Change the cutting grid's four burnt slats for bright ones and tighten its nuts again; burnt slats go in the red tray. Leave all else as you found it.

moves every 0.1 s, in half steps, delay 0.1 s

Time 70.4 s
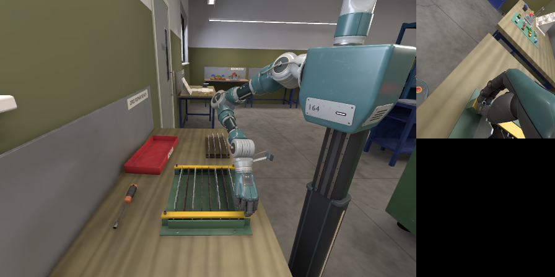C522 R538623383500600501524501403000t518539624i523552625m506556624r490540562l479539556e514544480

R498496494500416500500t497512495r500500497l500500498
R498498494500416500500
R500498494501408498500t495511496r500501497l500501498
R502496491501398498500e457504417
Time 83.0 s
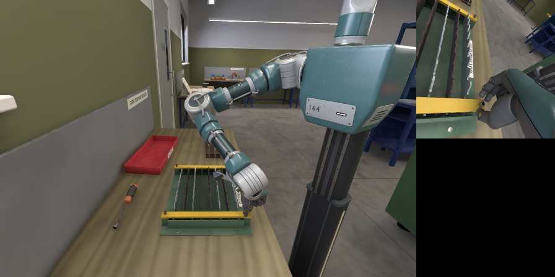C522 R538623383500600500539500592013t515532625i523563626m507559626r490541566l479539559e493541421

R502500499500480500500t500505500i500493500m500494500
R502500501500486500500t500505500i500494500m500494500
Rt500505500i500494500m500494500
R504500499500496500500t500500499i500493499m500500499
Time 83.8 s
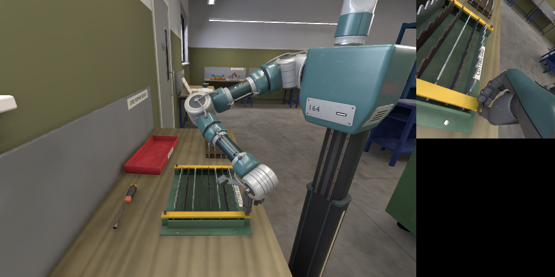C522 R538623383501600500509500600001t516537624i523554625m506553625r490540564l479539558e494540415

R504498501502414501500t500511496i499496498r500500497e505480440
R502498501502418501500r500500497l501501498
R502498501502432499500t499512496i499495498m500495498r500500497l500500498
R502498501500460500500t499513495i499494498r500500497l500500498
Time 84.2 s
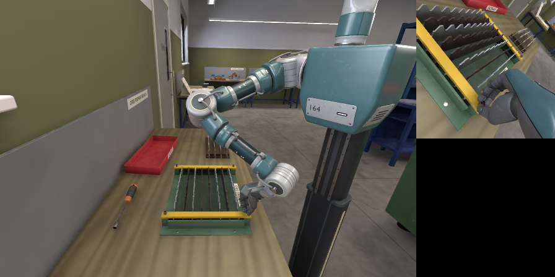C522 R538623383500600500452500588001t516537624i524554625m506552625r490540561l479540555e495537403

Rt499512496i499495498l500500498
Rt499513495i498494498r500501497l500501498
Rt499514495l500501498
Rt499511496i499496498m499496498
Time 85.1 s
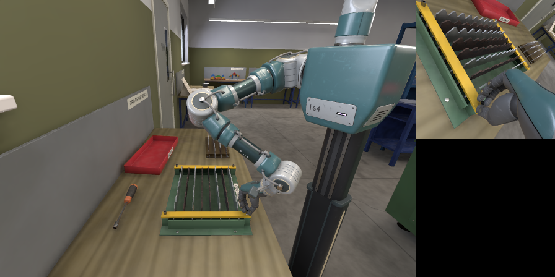C522 R538623384500600500447500585005t516535625i524555625m506554625r490540559l478540553e495536403

R501500498500512500500t500495500i500506500m501508500r500500502l501500501
R502500499500538500500t499493500i500508501m500512500r500500503l501499504
R502500501500568500500t499496500r500500503
R502500499498590501500i500504500m500504500l500499504
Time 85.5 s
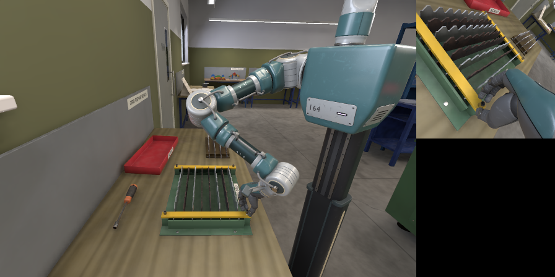C522 R538622383500600500473500596020t515529625i524563626m507566625r490540561l479539556e495538408

R504500499498600501500m500499500r500500502l500500503
R502500499498596501500r500500502
R502500501498580501500r500500502
R502500499500546500500r500500502
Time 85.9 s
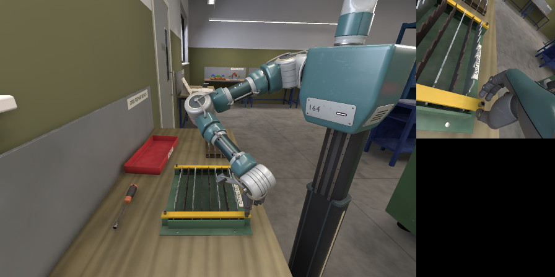C522 R538623384500600500545500589021t515529625i524564625m507565625r490540564l479539559e493541422

R504498499r500500502
hold
hold
R502500499498508501500t500503500i500498500m500498500
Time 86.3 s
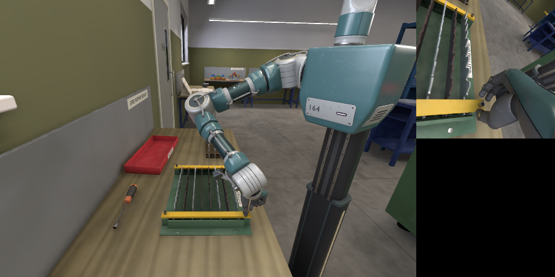C522 R538622383500600500547499588020t515529625i524564625m507565625r490540566l479539559e493542423

R502500499499516502500t500506500i500496500m500495500
R502502499500518500500
R504502499500516500500t500505500i500496500m500495500
Rt500505500i500496500m500495500
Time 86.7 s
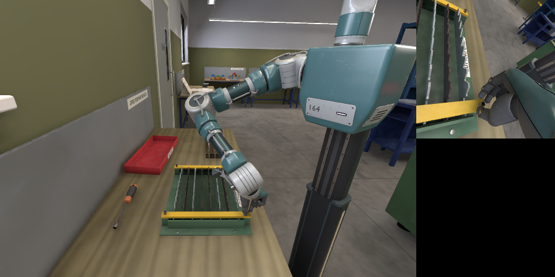C522 R538623383500600500557500582010t515535625i524560625m507559625r490540566l479539559e494542426

Rt500505500i500496500m500495500
R502498499500498500500t500500499i500496500m500495500
R502498499500492500500t500499499i500495500m500495500
R502500499500470500500i500495500m500495500
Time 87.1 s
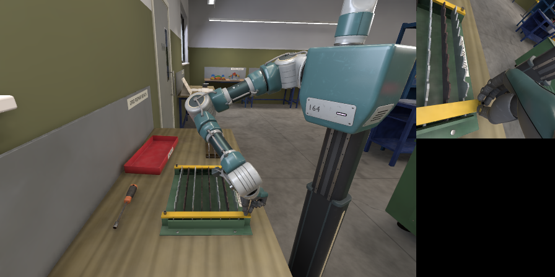C522 R538623383500600500554500584004t515535624i524554625m507554626r490540566l479539559e494542426

R502500499502444499500t500501500m500498499e498490452
R502500499502424501500t500507498i499499499m499497498
R501500498502414501500t501513496i498497498m499496497r500500497l500500498
R502498499502410499500t500511497l501500497
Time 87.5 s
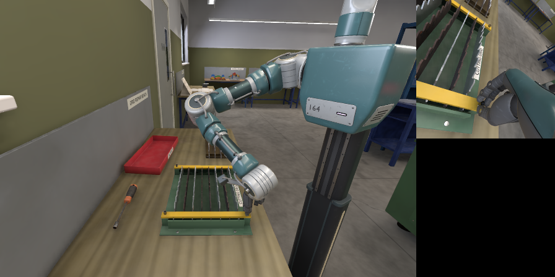C522 R538623383500600500507500600001t516537624i524554625m506552625r490540565l479539559e494540414

R502498501502410499500t500510497i499495498r500500497
R502498501502410499500t500509497r500500497l501501497
R504498501502414501500t500511496i499495498m500496498r500500497e507476446
R504500501502422501500t501512496i498495498m500495498r500500497l500500498
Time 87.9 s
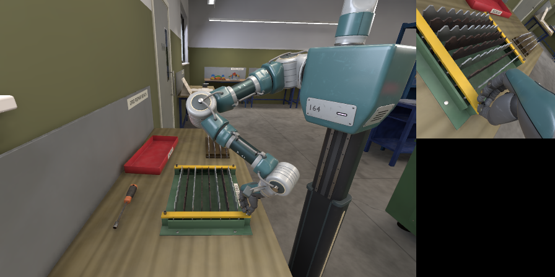C522 R538623383500600500443500582000t515537624i524553625m506552625r490540561l479540555e496537402

R502500499502436499500t501513496r500500497l500500498
R502496501500464500500i498494498l500500498
R502492501500488500500r500501498l500501498
Rt500510497m500496498
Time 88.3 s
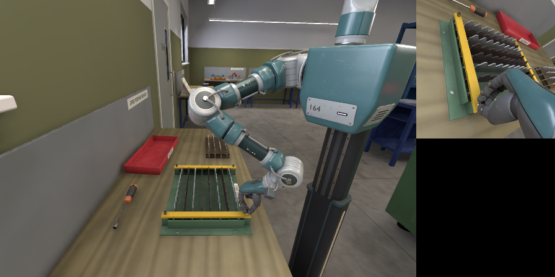C522 R538622384500600500421500561000t515538624i523554625m506552625r491540558l479540552e496534397

Rt500507497i499494497m500496498l500501499
Rr499501499l500501499
Ri499495498
Ri499496499m500497499r499501499
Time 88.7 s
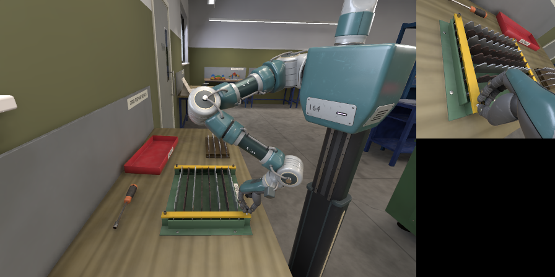C522 R538622384500600500421500561000t515537624i524554625m506552625r490541557l478541551e496533397

R502498499
R503492497500510500500
R502480491498526501500t499508498r500502499
R502480485499548502500
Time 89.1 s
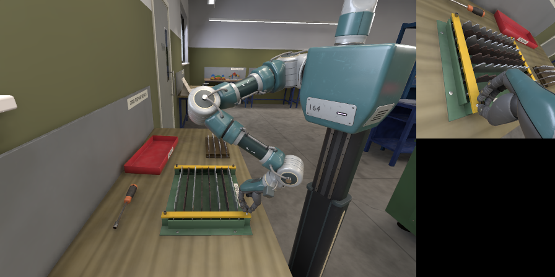C522 R538620383500600500427500568000t515538624i524554625m506552626r490542556l478542551e496533399

R502488479499572502500
R503496474498586501500t500509497i499495498m499495497
R501500475498590499500t501510497i498494498
R503500474498590499500t501511496i498493497m499494497
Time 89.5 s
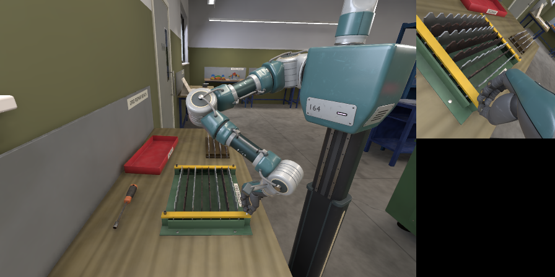C522 R538618378500600500478500598000t515538624i524554625m506552625r490543555l478542551e495537405

R503500474498590501500t501512496
R503500474498590501500
R503500474498590501500
R503500474498588501500e495512547
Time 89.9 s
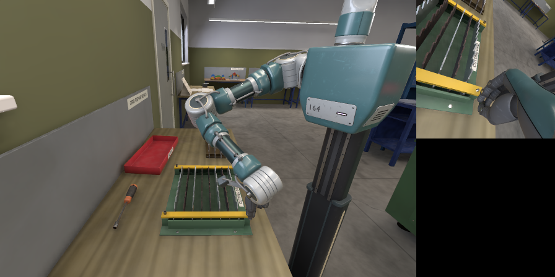C522 R538618372500600500552500585000t515538624i524553625m505552625r490543555l478542551e495541414

R503500474498588501500e496510551
R501500475498588501500t500510497i499494498m501495498e498510557
R503500476498590501500t500511496e502510562
R503504476498590501500t500512496i498493497m500494497e504512563
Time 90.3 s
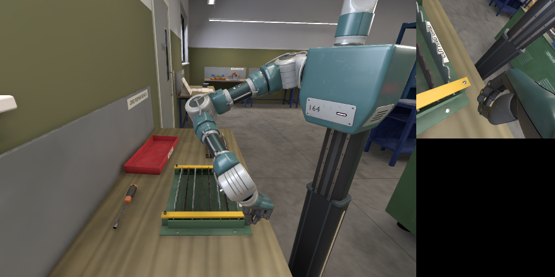C522 R538618366500600501594500534000t515538624i524553625m507552626r490543555l478542551e494544425

R505512474498588501500e506512563
R504532478496574501500
R504560486499548502500
R505572494499524502500
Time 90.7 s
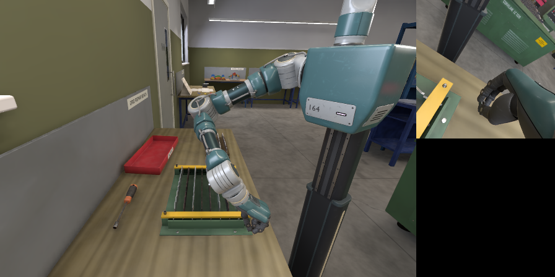C522 R538625363500600501599500490000t514538624i524553625m506552625r490543555l478542551e497548435

R505560496
R502536499
Rt501508497i499495498m500496498
hold
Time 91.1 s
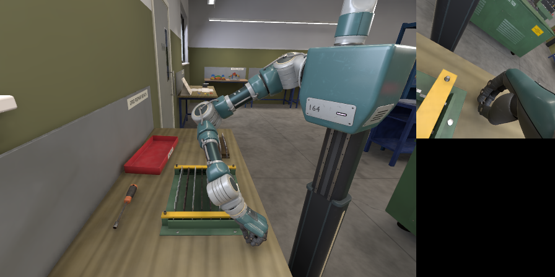C522 R538634362500600500599500486000t514538624i524553625m506552625r490543555l478542551e499553435

R504498499500500500500
R504500499
R502502499
R502504501
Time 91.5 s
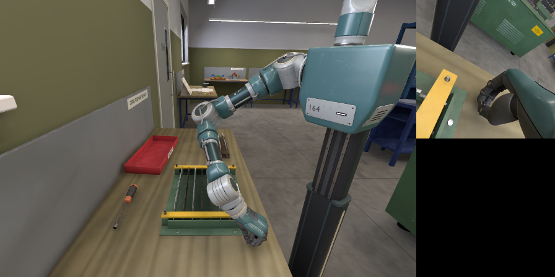C522 R538634362500600500599500486000t515538624i524553625m506552625r490543555l478542551e499553435

R502506501
R502508499
R504508499
R504506499
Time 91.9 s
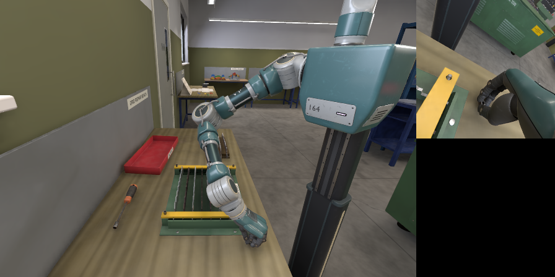C522 R538635362500600500599500486000t515537624i524553625m506552625r490543555l478542551e500553434

R502498499t501512496
hold
R502500499m499496498
Rt501510497i498494498m499495498
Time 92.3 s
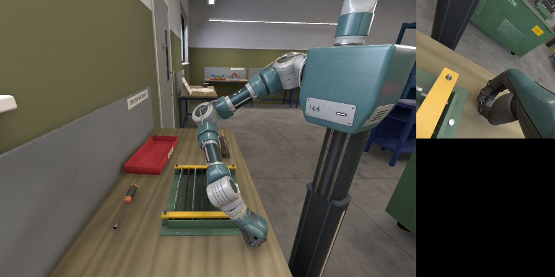C522 R538635362500600500599500486000t515538624i524553625m506552625r490543555l478542551e500553434

hold
hold
Rt500506499i499497499m500497499
Rt500501500i500499500m500500499
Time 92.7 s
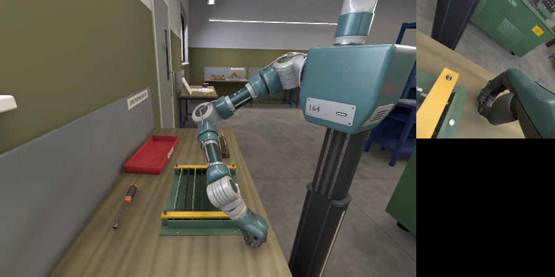C522 R538635362500600500599500486000t515538624i524554625m506552625r490543555l478542551e500553434

Rt500500499i500501500m500501500
Rt500499499i500502500m500502500
Rt500498500i500503500m500502500
Rt500498500i500503500m500503500
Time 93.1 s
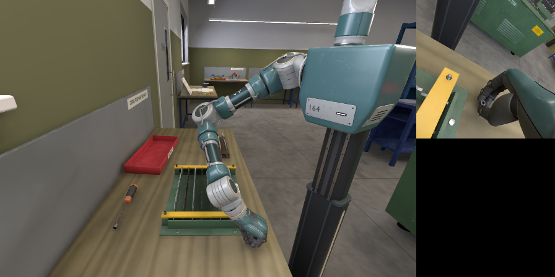C522 R538635362500600500599500486004t515535624i524556625m506554625r490543555l478542551e500553434

R504498499t500492500i500510500m500512500r500499502l500499501
R504494499t500487500i501517499m500520499r500498506l501498505
R502478499t500488501i500515500m500516500r500499504l500499504
R502460499i500508500m501507500r500497504l500499503
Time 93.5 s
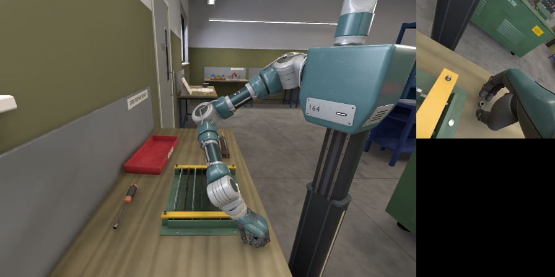C522 R538633362500600500599500486032t515524624i524571625m506572625r490541560l478540555e499552435

R502444499r500498504l500500502
R502436501500498500500
R503430503500490500500l501500502
R502430508500478500500r500500502
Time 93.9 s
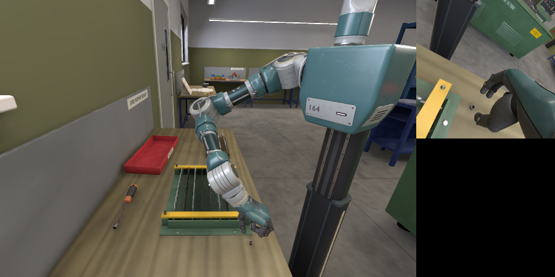C522 R538620363500600500599500489036t514521625i524573625m507573625r490539564l478540557e496547437

R502452520502452499500l500500502e483470478
R503476530502426499500r500501501l500500502e486476460
R501492533502416499500r500501501e490484453
R502498535502414499500e494490452
